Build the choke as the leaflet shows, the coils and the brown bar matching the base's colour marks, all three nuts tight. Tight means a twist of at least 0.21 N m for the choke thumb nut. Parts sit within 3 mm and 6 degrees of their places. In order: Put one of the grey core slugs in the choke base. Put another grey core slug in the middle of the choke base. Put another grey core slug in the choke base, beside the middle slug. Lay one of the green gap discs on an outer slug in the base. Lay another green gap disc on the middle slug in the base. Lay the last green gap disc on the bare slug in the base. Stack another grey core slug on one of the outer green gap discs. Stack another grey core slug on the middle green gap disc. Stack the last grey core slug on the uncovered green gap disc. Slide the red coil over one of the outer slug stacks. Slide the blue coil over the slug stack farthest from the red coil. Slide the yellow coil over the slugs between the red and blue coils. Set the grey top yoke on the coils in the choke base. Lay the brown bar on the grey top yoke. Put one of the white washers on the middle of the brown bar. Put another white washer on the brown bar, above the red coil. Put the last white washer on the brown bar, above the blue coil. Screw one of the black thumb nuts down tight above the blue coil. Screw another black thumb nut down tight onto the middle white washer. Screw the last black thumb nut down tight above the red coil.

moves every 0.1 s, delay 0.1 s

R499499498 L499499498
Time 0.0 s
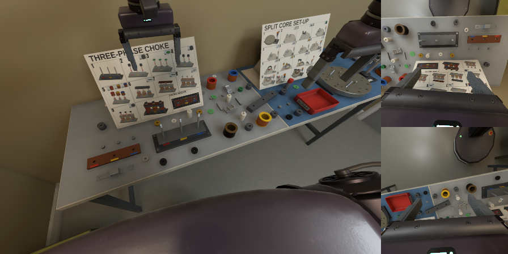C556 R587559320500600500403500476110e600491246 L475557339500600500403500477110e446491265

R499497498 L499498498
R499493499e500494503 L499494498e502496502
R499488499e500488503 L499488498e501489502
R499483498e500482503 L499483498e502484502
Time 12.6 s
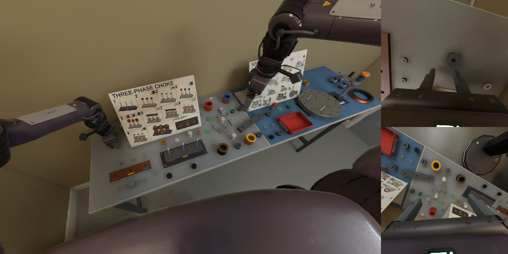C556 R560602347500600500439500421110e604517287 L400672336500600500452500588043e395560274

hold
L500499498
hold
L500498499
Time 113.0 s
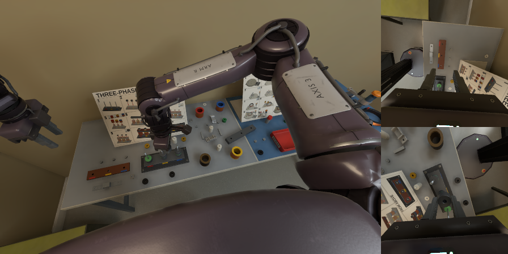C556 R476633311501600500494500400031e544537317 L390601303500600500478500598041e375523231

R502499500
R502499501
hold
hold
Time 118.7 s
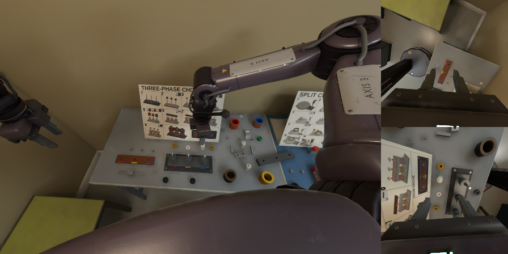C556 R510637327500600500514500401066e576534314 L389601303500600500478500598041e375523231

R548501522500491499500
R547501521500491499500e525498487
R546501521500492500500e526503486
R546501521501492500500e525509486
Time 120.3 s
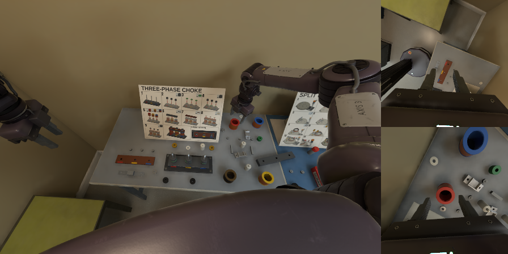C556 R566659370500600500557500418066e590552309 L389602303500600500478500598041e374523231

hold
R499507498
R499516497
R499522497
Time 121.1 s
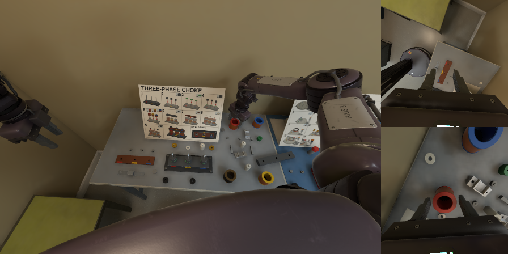C556 R565670369500600500557500418066e586558310 L389602303500600500478500598041e374523231

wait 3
R500499498500500500477
hold
hold
R501499499
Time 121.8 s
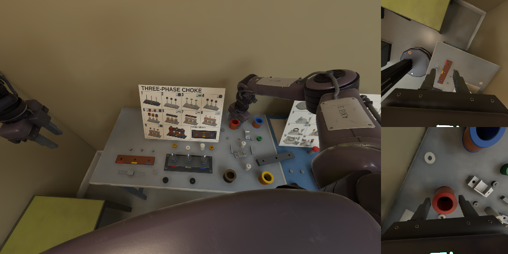C556 R565671369500600500557500418066e586559310 L389602303500600500478500598041e374523231

hold
hold
R500493499
R500481499
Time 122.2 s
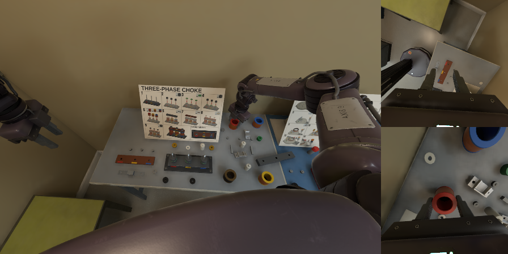C556 R565671369500600500557500418053e586559310 L389602303500600500478500598041e374523231

R500465499
R500452497
R499451489500502500500
R498461477500504500500e519479487
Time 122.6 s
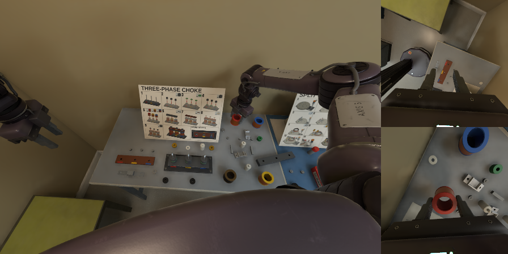C556 R565657369500600500557500418053e591551308 L389602303500600500478500598041e374523230

R493474465499506500500
R483483457499509500500
R472488458500510500500
R462490464500510500500
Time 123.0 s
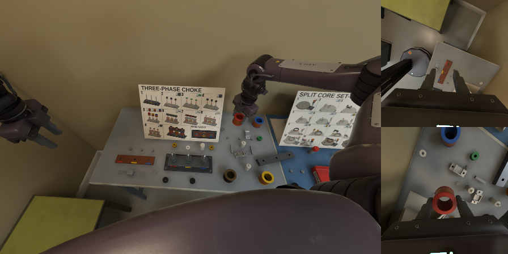C556 R561644355500600500549500413053e601545301 L389601303500600500478500598041e374523231

R456490470499510500500
R452491474499509500500e481497515
R451491476500509500500e478496517
R452490476500509500500e473495518
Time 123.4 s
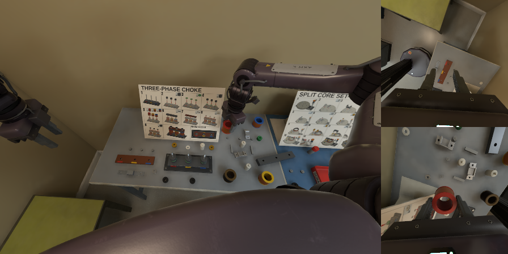C556 R542640342501600500535500406053e599544303 L389601303500600500478500598041e374523231

R452490475500509501500e469491518
R453490476500509501500e467491517
R453491476500509500500e462489517
R452492476500509500500e455490516
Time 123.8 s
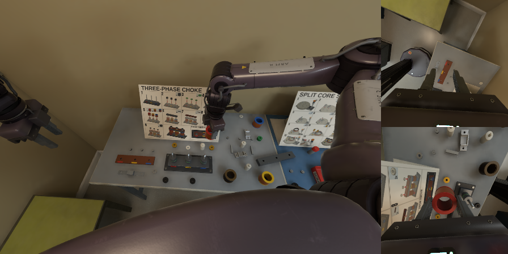C556 R521637332500600500521500402053e586541310 L389601303500600500478500598041e375523231

R452494476500509500500e456495514
R452496476500510501500e453493510
R453498476500510501500e452493507
R454498476500509500500e451498504
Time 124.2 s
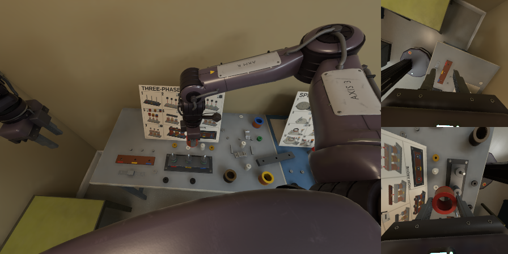C556 R499635321500600500507500400053e567537316 L389602303500600500478500598041e375523231

R459497479500508501500
R469498484500506501500
R482498490500504501500
R495499495
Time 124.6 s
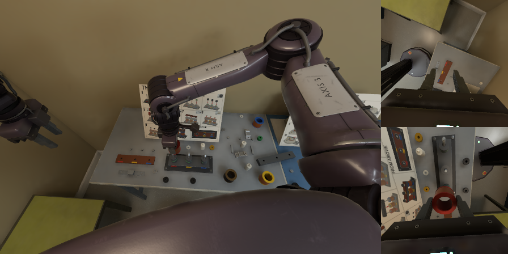C556 R481634313500600500495500400053e549537318 L390601303500600500478500598041e375523231

hold
hold
hold
R501511499
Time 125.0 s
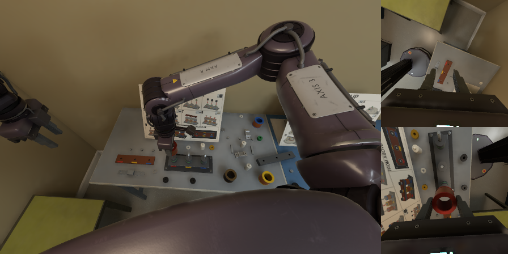C556 R479634312500600500493500400053e548538318 L390601303500600500478500598041e375523231

R501524499
R502531499
R502530500500500500500e491516500
R502521499
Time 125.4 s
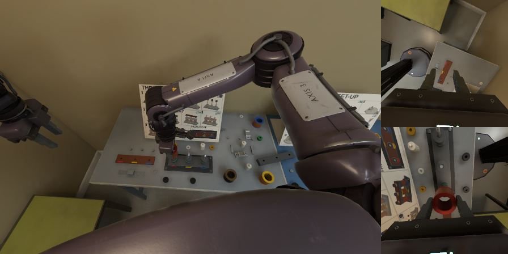C556 R479641312500600500493500400053e546543318 L390601303500600500478500598041e375523231

R502510499
R502506499
R502507499
R501512499
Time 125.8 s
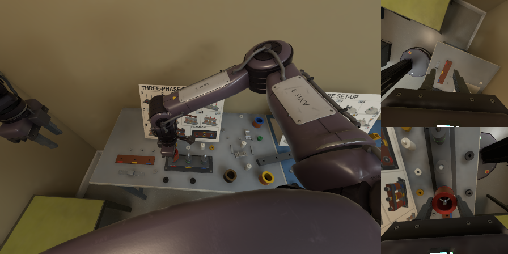C556 R479650312500600500493500400053e544547318 L390601303500600500478500598041e375523231

R501518499
R501521499
R501519499
R501512499
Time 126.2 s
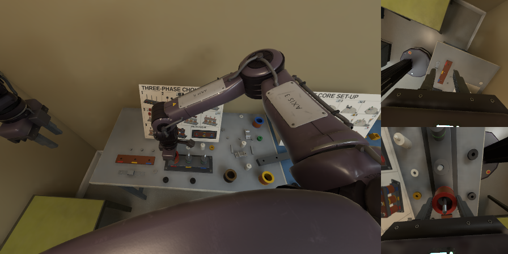C556 R479657312500600500493500400053e543552318 L390601303500600500478500598041e375523231

R502506499500500500510
hold
hold
hold
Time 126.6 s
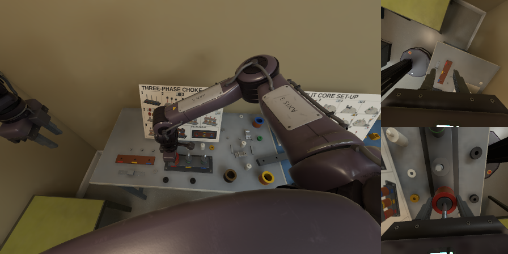C556 R479662312500600500493500400060e542554318 L390601303500600500478500598041e375523231

hold
hold
hold
R501488499
R501474499e503482501
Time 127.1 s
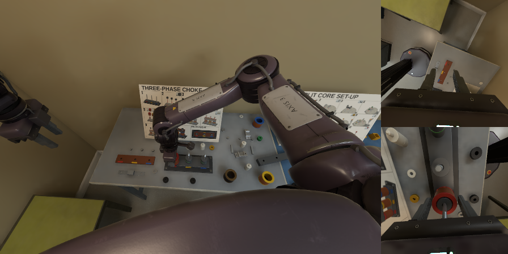C556 R479663312500600500493500400063e542554318 L390601303500600500478500598041e375523231

R501461499
R502453500500500500503
R510456503500502500500
R519465508500505500500
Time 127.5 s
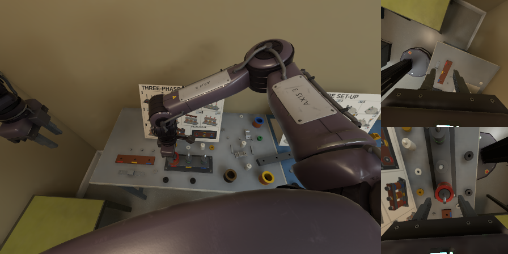C556 R479646312500600500493500400063e545544318 L390601303500600500478500598041e375523231

R532481515500508500500e532488500
R543496520500511500500e537494498
R548505522500513500500
R549506523500513500500
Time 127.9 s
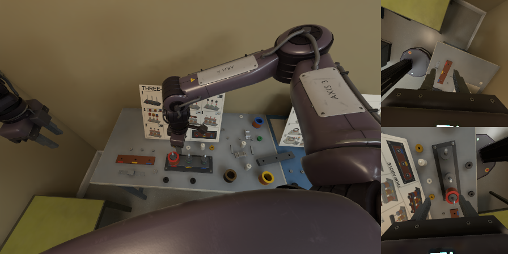C556 R492638318500600500481500402066e560539318 L390602303501600500478500598041e375523232

R547505523500512500500
R547506522500512499500
R547507522500512500500e531503489
R547508522500513500500e530501488
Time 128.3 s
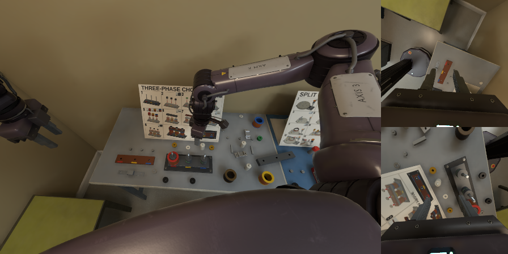C556 R510640327500600500465500406066e578540314 L389601303500600500478500598041e375523231

R547507522500513500500
R547508522500512500500
R547508522500512500500
R547508522501513500500
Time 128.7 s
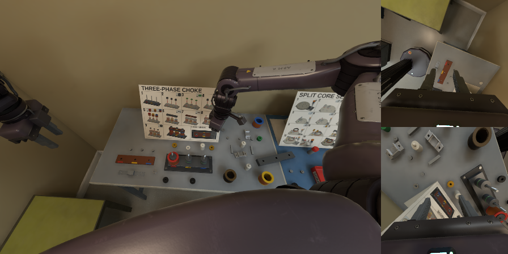C556 R533645339500600499445500416066e592542307 L389602303500600500478500598041e374523231

R547509522501513500500e514503490
R546509522500512499500
R545508522500512499500
R546508522500513500500
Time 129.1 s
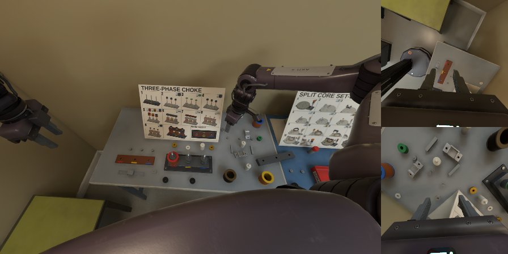C556 R554648349500600500430500428066e600544302 L389601303500600500478500598041e374523231

R546508522501513500500
R547508522501512500500e498504501
R546508522500512500500e495507505
R546508522501512499500e494512506
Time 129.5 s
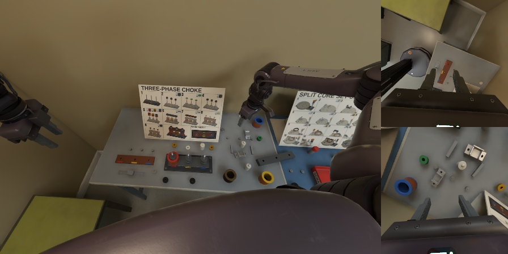C556 R575653359500600499417500444066e602547300 L389601303500600500478500598041e374523231

R545509521501512499500e490514508
R543507521500512500500
R534507516500510500500
R523506511501507500500
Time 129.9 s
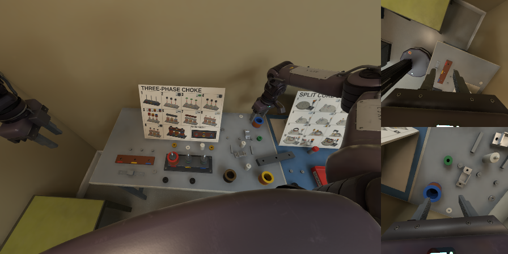C556 R595657370500600499408500460066e598552303 L389601303500600500478500598041e374523231

R512502505
hold
hold
hold
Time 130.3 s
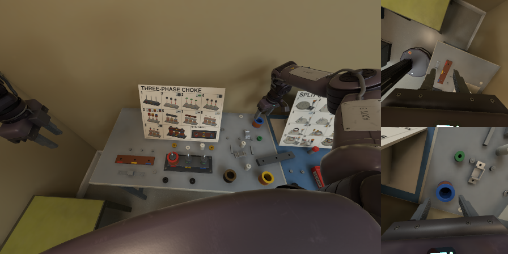C556 R602658373499600500406499466066e595555305 L389601303500600500478500598041e374523231

hold
hold
R499500498
hold
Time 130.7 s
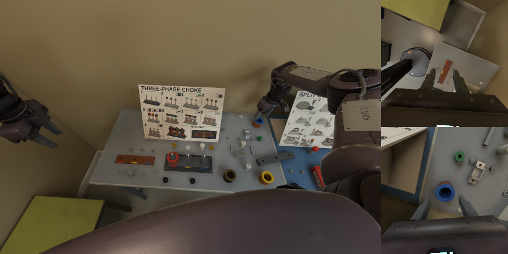C556 R602658373500600500406500466066e595555305 L389601303500600500478500598041e374523231

hold
hold
R499507496
R498515495500501499500
R499521496
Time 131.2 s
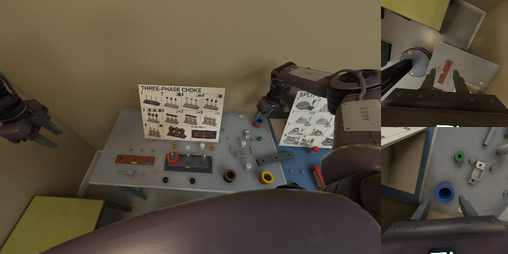C556 R601659373500600500406500466066e595556305 L389601303500600500478500598041e374523231

R499523497
R499518498
R500510499
R500503498
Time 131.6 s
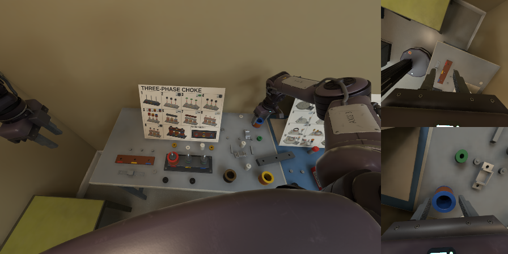C556 R601669372501600500406500467066e592561306 L389601303500600500478500598041e374523231

hold
hold
hold
hold
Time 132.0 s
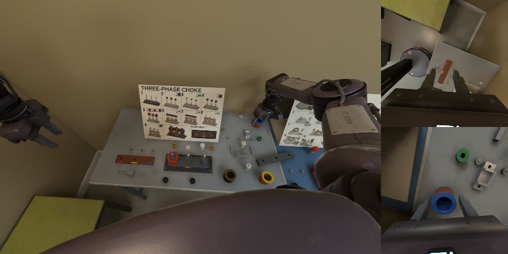C556 R601671372501600500406501467066e591562307 L389601303500600500478500598041e374523231

hold
R499499499500500500477
hold
R500499498
hold
